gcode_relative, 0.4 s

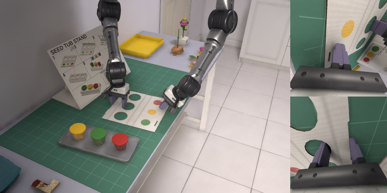R 341 -183 12, 0 0 -100, -18 -98 0, 48. L 339 28 26, -12 -63 -76, -13 -75 64, 0. Base. Camera 1368 145 784, -81 -16 -57, -20 98 1

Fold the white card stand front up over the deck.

T1 G91 G1 X0.3 Y2.6 Z4.4 A-4.8 B1.0 C-0.1 S39.1
T2 G91 G1 X0.0 Y0.0 Z0.0 A0.0 B0.0 C0.0 S0.5
